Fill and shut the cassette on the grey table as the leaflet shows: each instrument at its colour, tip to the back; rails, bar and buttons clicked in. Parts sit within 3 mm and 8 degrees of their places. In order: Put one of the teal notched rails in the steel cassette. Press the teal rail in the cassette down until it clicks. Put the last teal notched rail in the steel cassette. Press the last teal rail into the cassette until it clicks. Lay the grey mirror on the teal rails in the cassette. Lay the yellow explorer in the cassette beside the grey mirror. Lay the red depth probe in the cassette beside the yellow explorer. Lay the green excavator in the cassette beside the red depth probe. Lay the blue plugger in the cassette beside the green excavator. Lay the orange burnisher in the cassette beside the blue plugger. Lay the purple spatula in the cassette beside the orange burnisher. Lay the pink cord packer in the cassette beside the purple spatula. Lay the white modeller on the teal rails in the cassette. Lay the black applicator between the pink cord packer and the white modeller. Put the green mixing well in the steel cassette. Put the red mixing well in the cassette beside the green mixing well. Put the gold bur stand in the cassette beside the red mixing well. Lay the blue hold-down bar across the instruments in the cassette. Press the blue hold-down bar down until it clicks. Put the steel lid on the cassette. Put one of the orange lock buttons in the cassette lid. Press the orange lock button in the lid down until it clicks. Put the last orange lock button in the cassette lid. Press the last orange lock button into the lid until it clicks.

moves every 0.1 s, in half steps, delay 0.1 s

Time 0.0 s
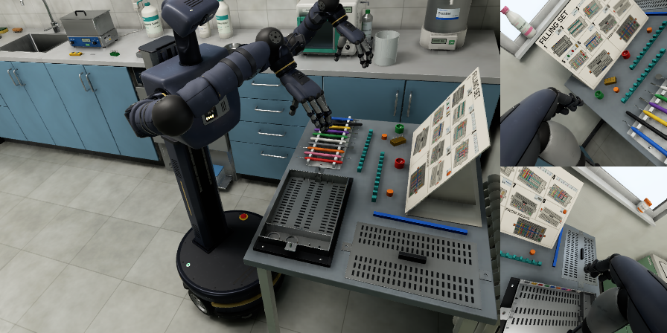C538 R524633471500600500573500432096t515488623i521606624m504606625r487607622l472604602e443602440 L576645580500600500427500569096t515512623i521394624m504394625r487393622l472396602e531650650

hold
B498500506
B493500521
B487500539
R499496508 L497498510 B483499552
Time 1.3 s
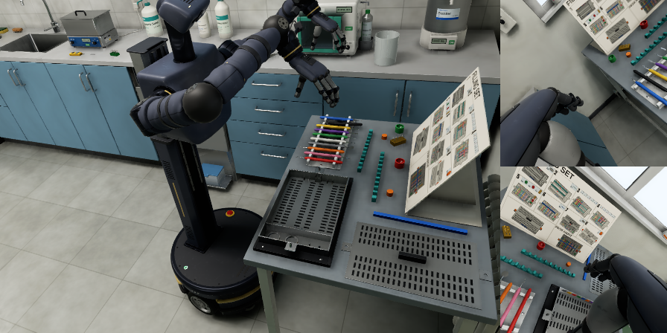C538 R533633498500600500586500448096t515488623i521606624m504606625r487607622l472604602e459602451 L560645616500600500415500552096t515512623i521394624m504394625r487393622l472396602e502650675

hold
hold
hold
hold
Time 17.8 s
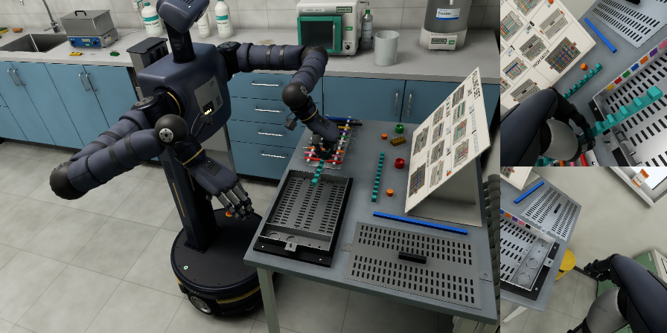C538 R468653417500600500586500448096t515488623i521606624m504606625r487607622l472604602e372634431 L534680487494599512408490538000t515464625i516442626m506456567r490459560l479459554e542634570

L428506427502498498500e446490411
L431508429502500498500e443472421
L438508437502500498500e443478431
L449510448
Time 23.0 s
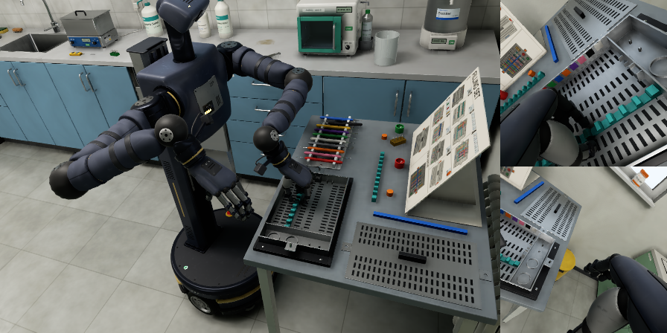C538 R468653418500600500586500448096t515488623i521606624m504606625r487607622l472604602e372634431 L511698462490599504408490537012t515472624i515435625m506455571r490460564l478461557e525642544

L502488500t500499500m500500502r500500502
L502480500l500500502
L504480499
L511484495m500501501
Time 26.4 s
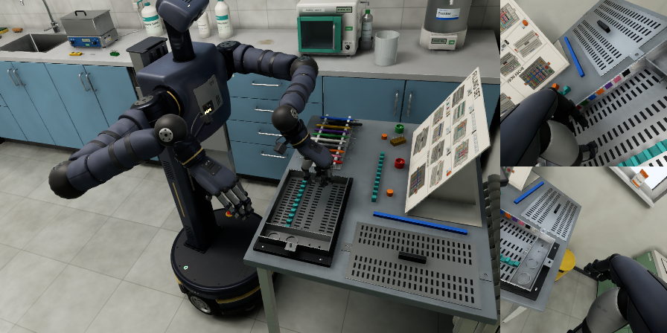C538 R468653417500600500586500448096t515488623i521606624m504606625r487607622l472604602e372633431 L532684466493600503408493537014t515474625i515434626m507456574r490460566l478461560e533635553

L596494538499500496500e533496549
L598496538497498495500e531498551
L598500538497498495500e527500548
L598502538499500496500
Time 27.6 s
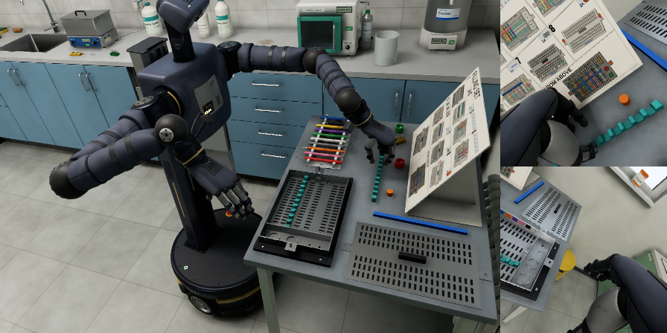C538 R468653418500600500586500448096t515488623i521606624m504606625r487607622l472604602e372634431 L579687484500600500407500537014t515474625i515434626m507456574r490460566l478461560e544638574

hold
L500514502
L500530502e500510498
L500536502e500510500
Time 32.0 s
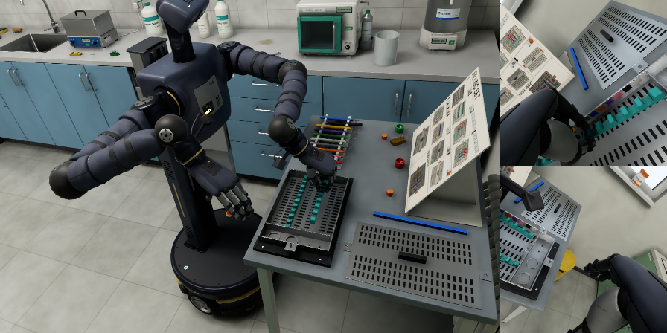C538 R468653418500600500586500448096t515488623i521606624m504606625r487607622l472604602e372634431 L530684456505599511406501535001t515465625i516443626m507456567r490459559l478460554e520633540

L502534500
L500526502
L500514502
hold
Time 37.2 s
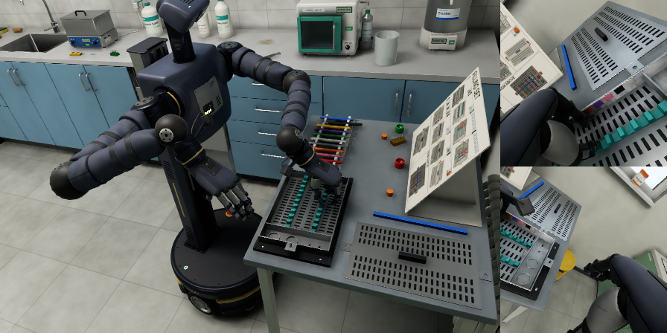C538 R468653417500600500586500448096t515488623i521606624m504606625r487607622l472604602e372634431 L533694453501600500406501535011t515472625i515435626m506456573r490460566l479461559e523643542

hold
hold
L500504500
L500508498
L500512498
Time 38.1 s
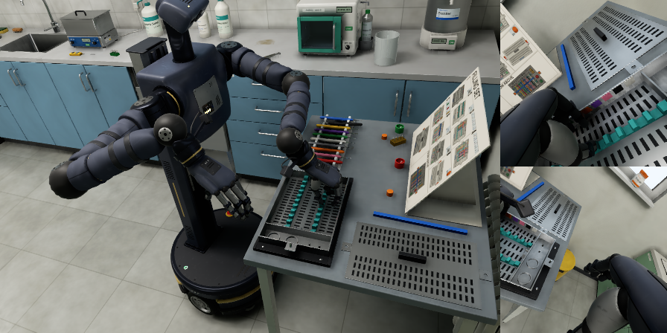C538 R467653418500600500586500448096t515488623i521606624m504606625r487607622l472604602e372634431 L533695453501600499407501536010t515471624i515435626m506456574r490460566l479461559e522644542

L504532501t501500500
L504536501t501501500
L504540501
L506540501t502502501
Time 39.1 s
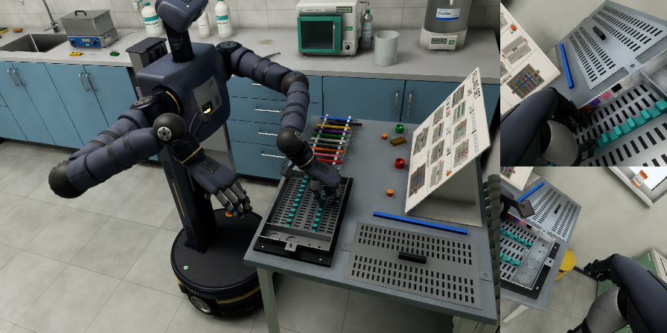C538 R467653418500600500586500448096t515488623i521606624m504606625r487607622l472604602e372634431 L532695453500600499406500535008t515469623i515435626m506456574r490460566l479461559e522645542

L506526499t503506503
L506512499t502501502i500503500e500492498
L504488501t501498499i501507498m500500499r500500499e502484498
L501466504t500498499i500503499m500501500r499500500e506480503
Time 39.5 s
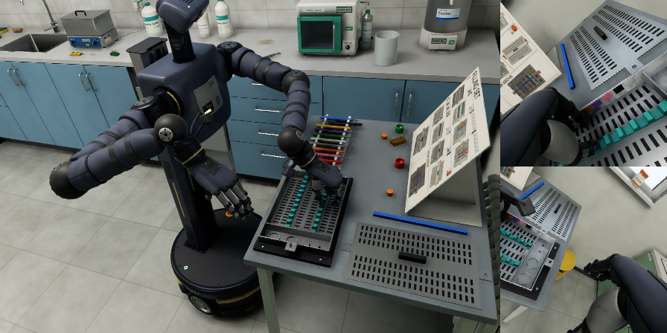C538 R468653417500600500586500448096t515488623i521606624m504606625r487607622l472604602e372634431 L533694453500600500406499535008t516470625i516437626m506456574r490460566l479461559e523643542

L501454518500508498500t499498499i500501500m500500501r500500501
L505460537500516500500m500500501r500500501
L507474550501524504500
L510484554501530504500
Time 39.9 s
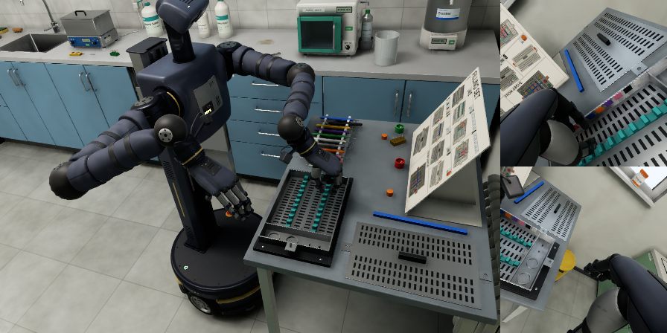C538 R468653418500600500586500448096t515488623i521606624m504606625r487607622l472604602e372634431 L534686458500600500410500543006t515468624i516438626m506456575r490460566l479461559e527640547

L510490556501536504500
L508490558503538505500
L508492560505538505500e538494570
L509494560503538505500e534494572
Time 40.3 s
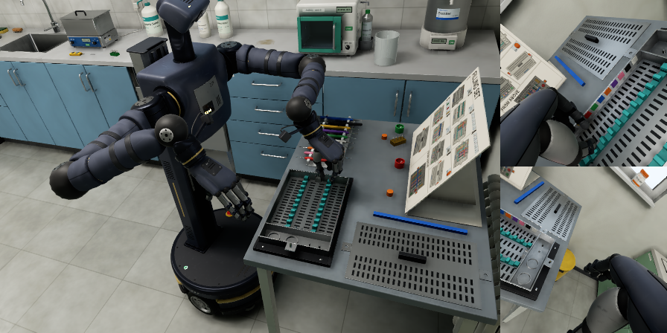C538 R468653418500600500586500448096t515488623i521606624m504606625r487607622l472604602e372634431 L536684473497600503427496568006t515468624i516438626m506456575r490460566l479461559e540639567

L510496558503538505500
L510498558505536505500
L508498558505536505500
L508498558504538503500
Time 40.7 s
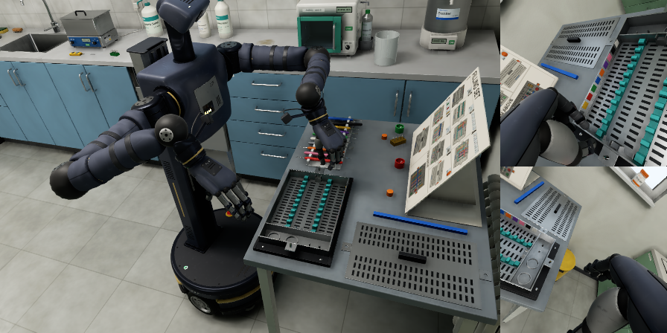C538 R468653418500600500586500448096t515488623i521606624m504606625r487607622l472604602e372634431 L538683486496600507449492586006t515468624i516438626m506456575r490460566l479461559e546639582

L508498558504538503500
L509500560506538503500
L509502560506538503500
L508502558506536503500
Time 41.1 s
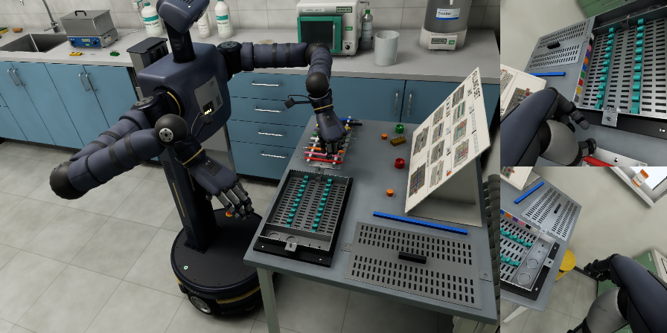C538 R468653418500600500586500448096t515488623i521606624m504606625r487607622l472604602e372634431 L540683499498599511477488597006t515468624i516438626m506456575r490460566l479461559e548641596

L508502558506536501500
L508504558506538501500e499498546
L508504558506538501500
L508504558504538501500
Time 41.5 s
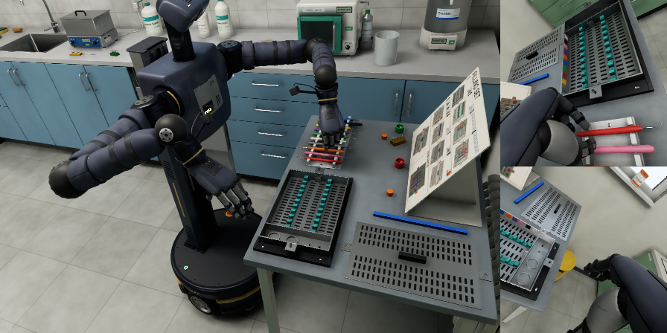C538 R468653418500600500586500448096t515488623i521606624m504606625r487607622l472604602e371632431 L542683512501599515505484599006t515468624i516438626m506456575r490460566l479461559e548641607

L506508557504536501500
L506508553506534501500
L507508550506530499500
L508510546504524499500
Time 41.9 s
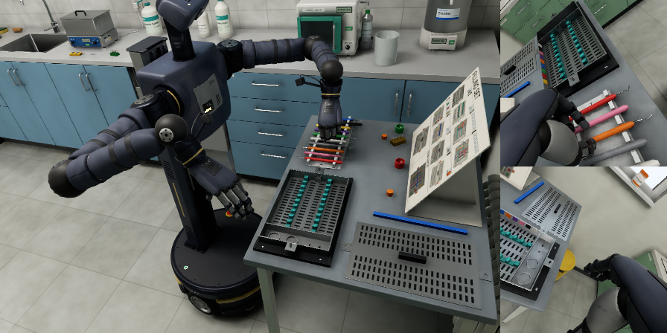C538 R468653418500600500586500448096t515488623i521606624m504606625r487607622l472604602e371633431 L543685524506598518530481594006t515468624i516438626m506456575r490460566l479461559e547643615

L505514537502514500500
L502514525502506500500
L500510512
L500504502500502500500
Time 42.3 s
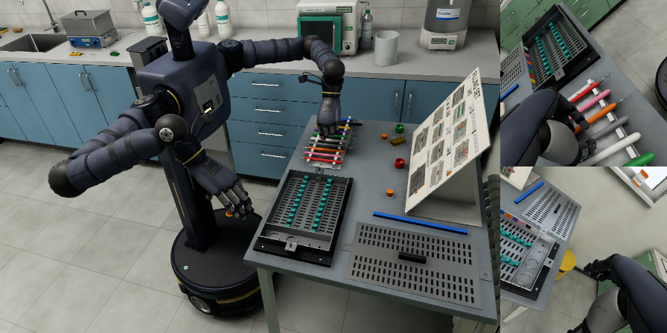C538 R468653418500600500586500448096t515488623i521606624m504606625r487607622l472604602e371633431 L544688530508598519536480591006t515468624i516438626m506456575r490460566l479461559e546644620

hold
hold
L498518502
L495536503
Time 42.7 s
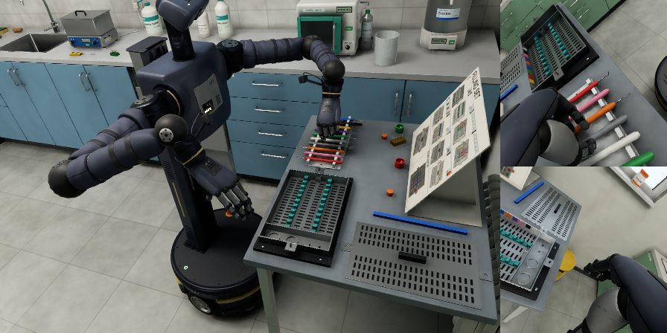C538 R468653418500600500586500448096t515488623i521606624m504606625r487607622l472604602e371633431 L544689530508598518537480591006t515468624i516438626m506456575r490460566l479461559e546645620

L495538503
L498530502
L500524500
L500518500
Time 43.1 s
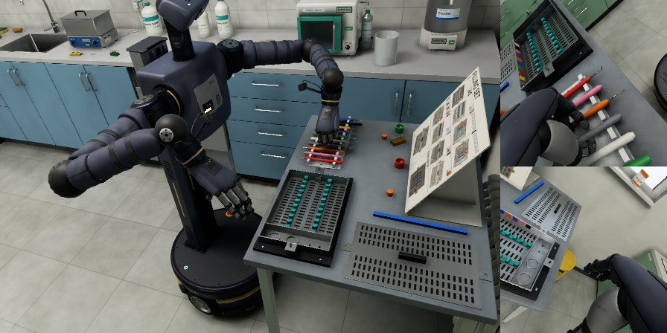C538 R468653418500600500586500448096t515488623i521606624m504606625r487607622l472604602e371633431 L543696530508598518537480591006t515468624i516438626m506456575r490460566l479461559e545647621

L500510500
hold
Li499498500
Lt500495500i500503500
Li500504500
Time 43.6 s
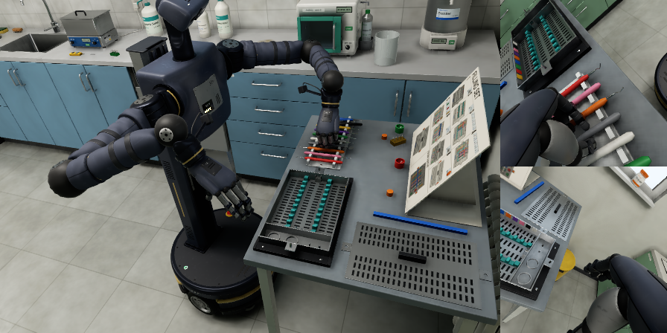C538 R468653418500600500586500448096t515488623i521606624m504606625r487607622l472604602e371633431 L543697530508598518537480591005t515468624i516440625m506456575r490460566l479461559e545648621

Lt500495500
Lt500499500i500502500
Lt500495498i500504498m500500499r500500499
Lt500493498i501506498m500500497r500500497l501500498
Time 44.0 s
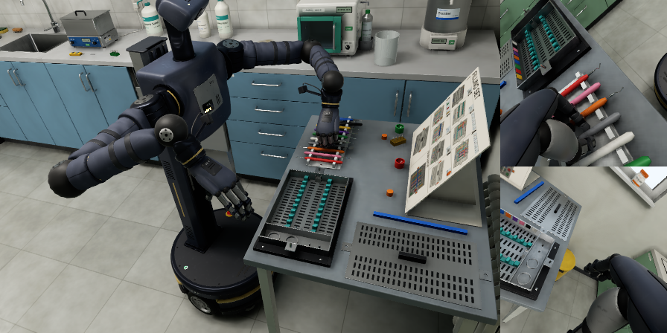C538 R468653418500600500586500448096t515488623i521606624m504606625r487607622l472604602e371633431 L543698530508598518537480591001t515465625i516442626m506456575r490460566l479461559e545648621

L500500500t500492498i501507498
Lm500500497r500500497l501500497
Lt501493498m500500497r500500497
Lm500500497r500500497l500500497
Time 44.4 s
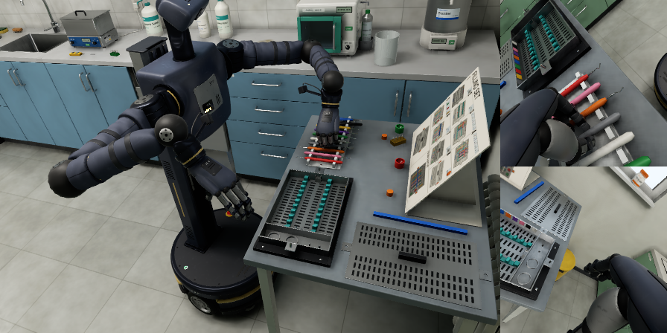C538 R468653418500600500586500448096t515488623i521606624m504606625r487607622l472604602e371633431 L543698530508598518537480591000t515464625i516443626m506456571r490460563l479461556e545648621

hold
L500498500m500500497r500499497l500499498
L500486500
L498470498
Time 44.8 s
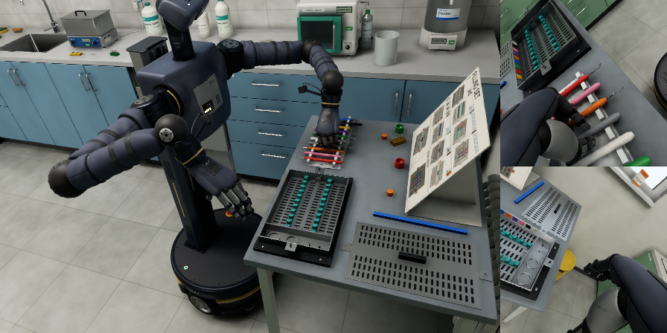C538 R468653418500600500586500448096t515488623i521606624m504606625r487607622l472604602e371633431 L543696530508598518537480591000t515464624i516443626m506456568r490459559l479460554e545648621

L495456489m500500498r499499499l500499499
L489448476502500498500
L479454448504500499500
L469464421507500497500e513476409
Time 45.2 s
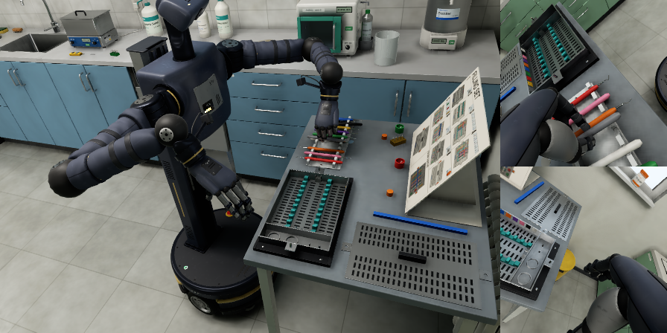C538 R468653418500600500586500448096t515488623i521606624m504606625r487607622l472604602e371633431 L541686524508598519537479591000t515464624i516443626m506456566r490458559l478459553e547644614

L463476404507500495500e509474396
L460488399507500495500e500480387
L458496399507498497500e490488385
L460502401505498497500e482490388
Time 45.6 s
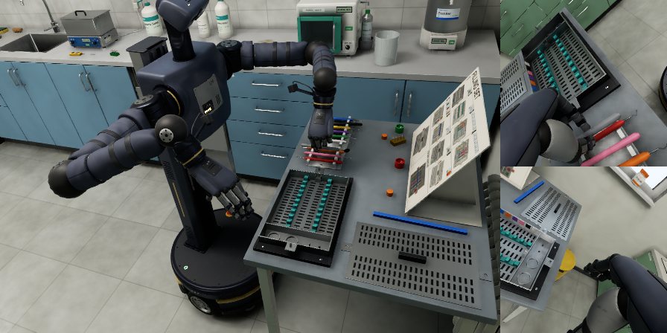C538 R468653417500600500586500448096t515488623i521606624m504606625r487607622l472604602e371633431 L533683505511596525536473589000t515464624i516443626m506456566r490458559l478459553e548640595

L463510408505500495500e476494402
L465516418e472500411
L475522436503500496500e475504436
L484528457e480510455
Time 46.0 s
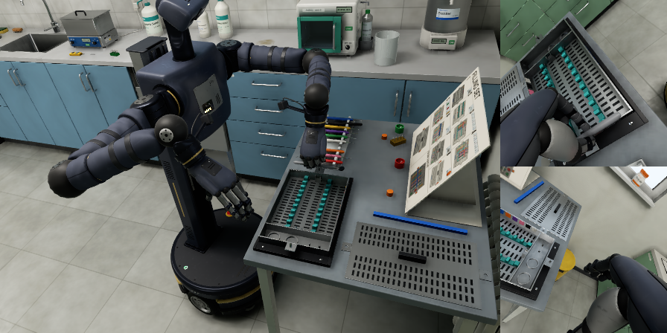C538 R468653417500600500586500448096t515488623i521606624m504606625r487607622l472604602e371633431 L525686486513595529535469588000t515464624i516443626m506456566r490458559l478459553e543639572

L493530481e491512480
L499528496
L500516502
hold
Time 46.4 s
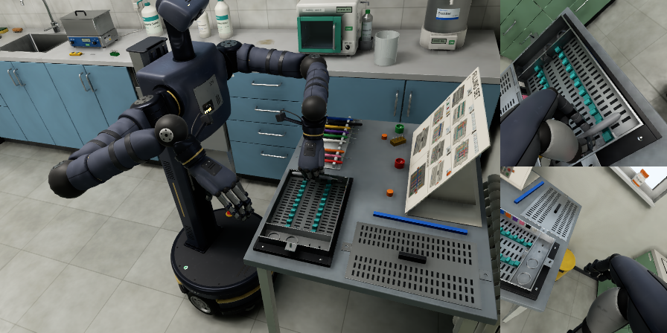C538 R468653418500600500586500448096t515488623i521606624m504606625r487607622l472604602e371633431 L524692482514595529534468588000t515464624i516443626m506456566r490458559l478459553e540641566

hold
L502506500
L504512501
L504514501
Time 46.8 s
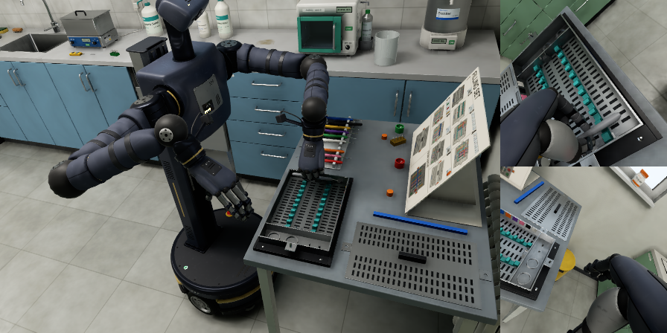C538 R468653418500600500586500448096t515488623i521606624m504606625r487607622l472604602e371633431 L524693482514595529535468588000t515464624i516443626m506456566r490458559l478459553e540642567

L502516502
L500516502
L500514502
L500512500
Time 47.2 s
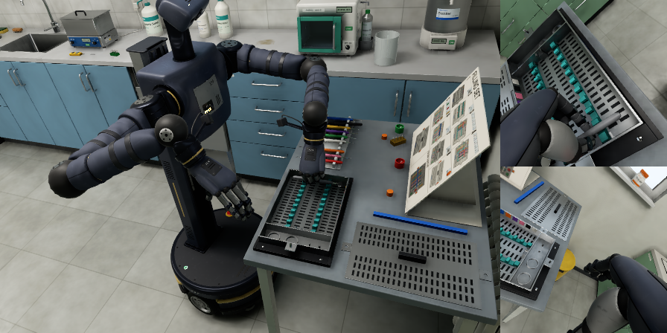C538 R468653418500600500586500448096t515488623i521606624m504606625r487607622l472604602e371633431 L525697482514595529535468588000t515464624i516443626m506456566r490458559l478459553e540644567

L500508500t501495498i501505498
L500504500t500498500i500502500
Lt500501500i500499500
Lt500502500i500498500
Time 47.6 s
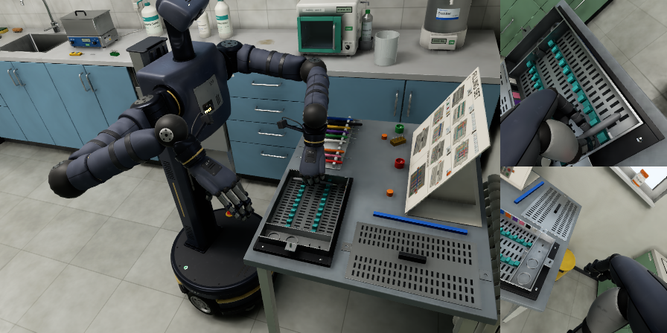C538 R468653418500600500586500448096t515488623i521606624m504606625r487607622l472604602e371633431 L525698482514595529534468588001t515465625i516442626m506456566r490458559l478459553e540645567

Lt500503500i500496500
hold
Lm500500501r500500501l500500501
Lm500500502
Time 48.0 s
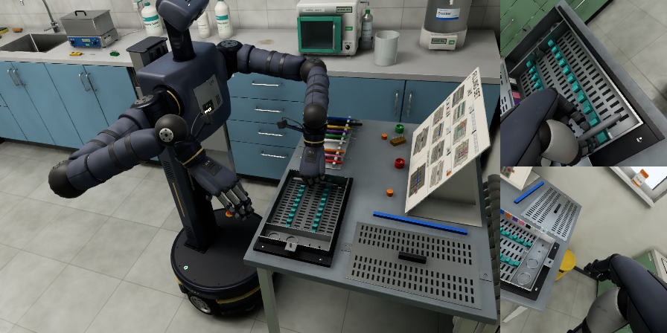C538 R468653418500600500586500448096t515488623i521606624m504606625r487607622l472604602e371633431 L525698482514595529534468588004t515467625i516440626m506456566r490458559l478459553e540645567

Lt500501500i499498500
L500500500502500498500i499497500r500500501
L500500500505500497500
L500498500507500497500t500502500
L500496500506500499500i499498500
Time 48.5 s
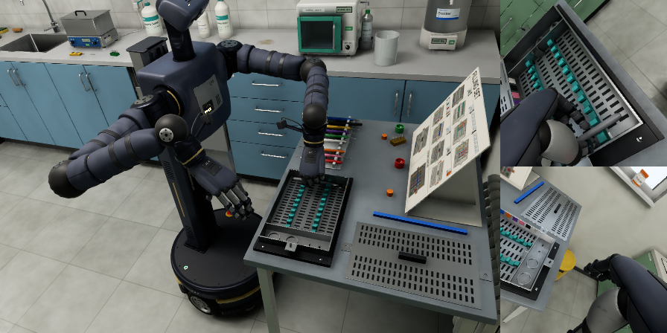C538 R468653418500600500586500448096t515488623i521606624m504606625r487607622l472604602e371633431 L525698482515594531534466588006t515468625i515438625m507456568r490459560l478459554e539644565

L500496502504500499500
L502494502i500501500
hold
hold
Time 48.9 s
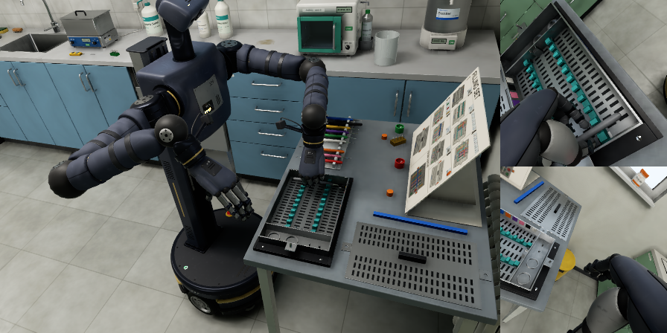C538 R468653417500600500586500448096t515488623i521606624m504606625r487607622l472604602e371633431 L525697482516593533534463587006t515467624i515437626m507456568r490459560l478459554e539643564

hold
L500484500t500503500
L500468502
L503460508
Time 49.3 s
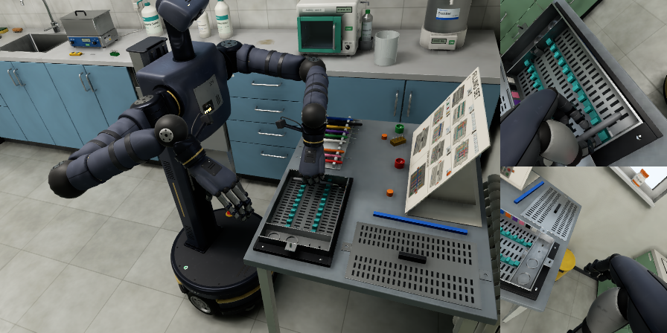C538 R468653417500600500586500448096t515488623i521606624m504606625r487607622l472604602e371633431 L525695482516593533534463587006t515467624i515438626m507456568r490459560l478459554e539643564

L507460519498500502500t500500501m500500502r500500502l501501502
L518464543495500503500t500498500l501502503
L528472569493500503500m500499503l501501504e531490577
L537478590489500505500m500500502r500500502l501501503e535496608
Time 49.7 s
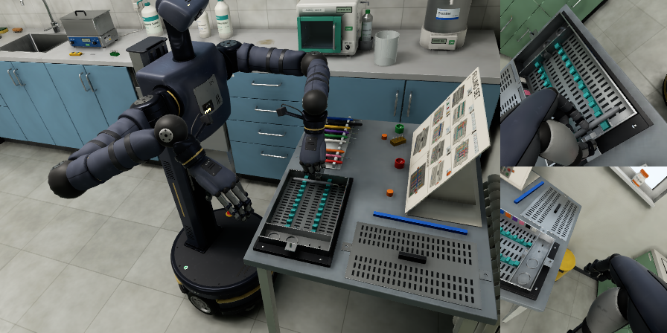C538 R468653417500600500586500448096t515488623i521606624m504606625r487607622l472604602e371633431 L527687487515594532534465587007t515469625i515438626m507456569r490459562l478460556e542639570

L542484601487500506500m500500502r500500502l500500502
L543490605489500508500m500500502r500500502l500500502
L544494603489500508500m500500502r500500502
L544496603489500506500
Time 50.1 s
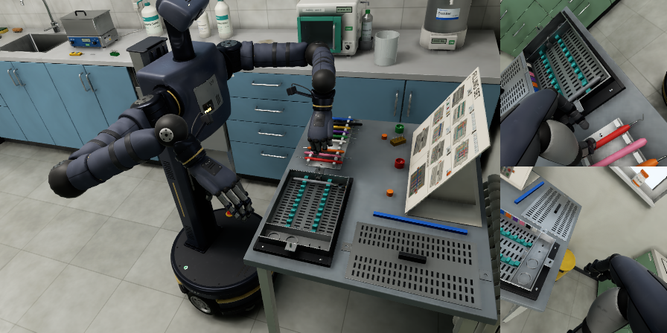C538 R468653418500600500586500448096t515488623i521606624m504606625r487607622l472604602e371633431 L537683511511597522535476590006t515468624i515438626m507456572r490459564l478461559e548642603

L542498603489500506500m499500502r500501501e487510619
L541502605489500506500r500501501e477506620
L543504605489502506500m500500501e470504613
L542506599489502508500e465506600
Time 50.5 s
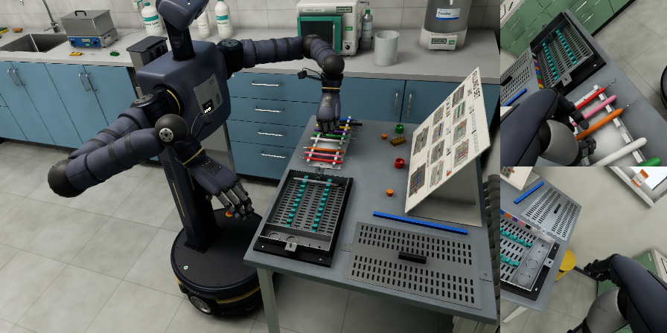C538 R468653418500600500586500448096t515488623i521606624m504606625r487607622l472604602e371632431 L546683533506599512536486592006t515468624i515438626m506456574r490460566l478461560e543643629

L539508593489500508500e461504589
L535510580491500505500
L527512565493500503500
L518514545
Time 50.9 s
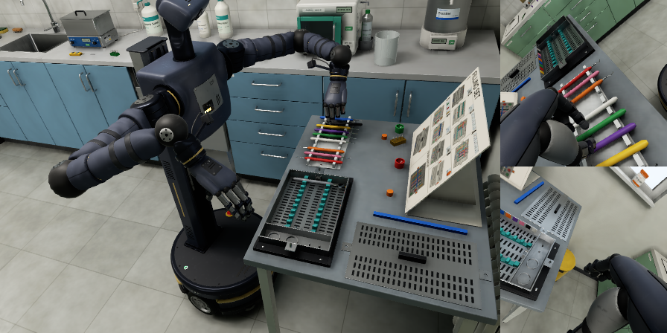C538 R468653418500600500586500448096t515488623i521606624m504606625r487607622l472604602e371633431 L554685552502600504537496593006t515468624i515438626m507456574r490460566l478461560e535644646

L512514526
L506510511
hold
hold
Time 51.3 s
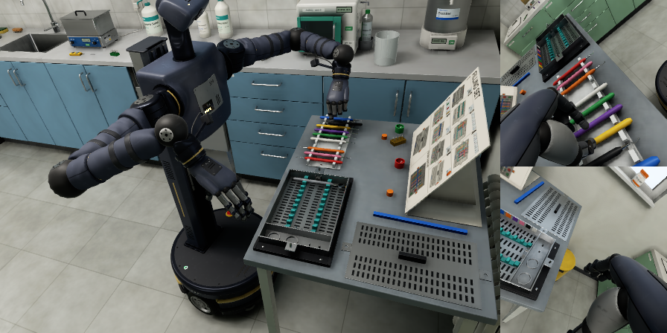C538 R468653418500600500586500448096t515488623i521606624m504606625r487607622l472604602e371633431 L556687557501600503537496593006t515468624i515438626m507456574r490460566l478461560e534644648

hold
L500510500
L500520500
L500524500
L500522500
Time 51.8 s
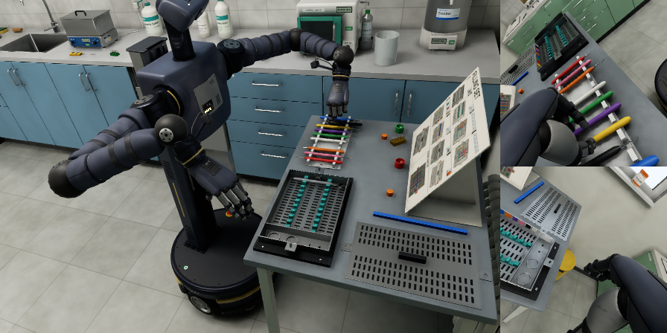C538 R468653418500600500586500448096t515488623i521606624m504606625r487607622l472604602e371633431 L556690557501600503537496593006t515468624i515438626m507456574r490460566l478461560e534645648

L500524500
L500526500
L500524500
L500518500
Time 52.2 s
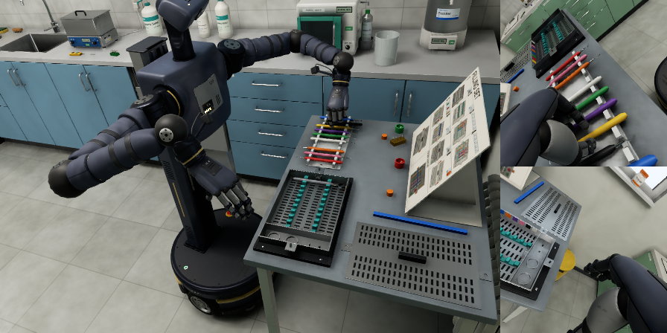C538 R468653418500600500586500448096t515488623i521606624m504606625r487607622l472604602e371633431 L556696557501600503537496593006t515468624i515438626m507456574r490460566l478461560e534647648

hold
L500502502
Lt500497500i501505500
L500500500t500496500
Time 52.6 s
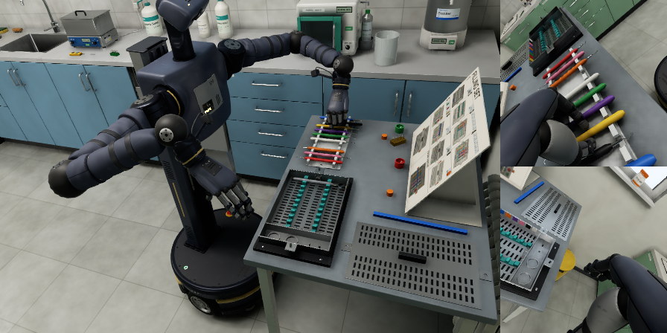C538 R468653418500600500586500448096t515488623i521606624m504606625r487607622l472604602e371633431 L556698558501600503537496593006t515468624i515438626m507456574r490460566l478461560e533647648

Li501506500
Lt500496500i501506500
Lt500498499i500504498
Lt500494498i501507497m500501497r500500497l501500497
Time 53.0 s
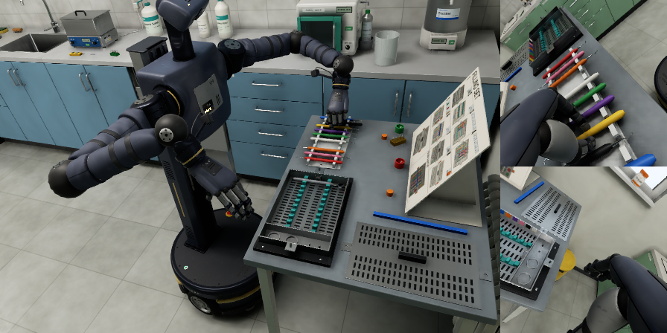C538 R468653418500600500586500448096t515488623i521606624m504606625r487607622l472604602e371633431 L556697557501600503537496593001t515465625i516443627m507456574r490460566l478461560e533647648

Lm500500497
Lt500492498i501508498m500500497r500500497
Lm500500497r500500497l501500497
Lm500500497
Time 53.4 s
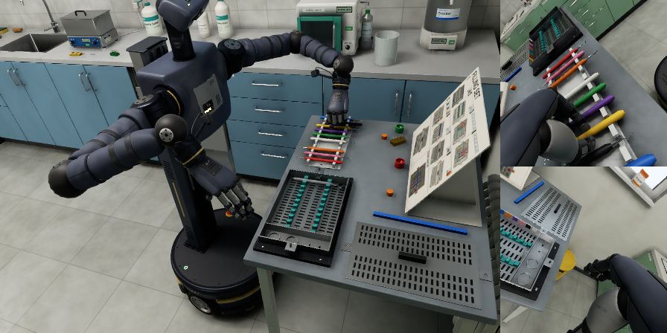C538 R468653418500600500586500448096t515488623i521606624m504606625r487607622l472604602e371633431 L556698557501600503537496593000t515465624i516443625m507456571r490460563l479461557e533647648

Lt501493498m500500497r500500497
L500498500m500500497r500499498l500499498
L500486500
L500474500
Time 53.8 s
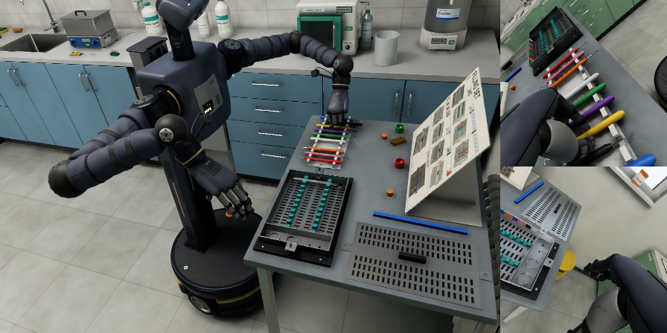C538 R468653418500600500586500448096t515488623i521606624m504606625r487607622l472604602e371633431 L556697557501600503537496593000t515465624i516444626m507456568r490460560l479461554e533647648

L497464493m500500498r500499499l500499499
L491458480
L482460457e518492474
L473468433498500502500e526494457
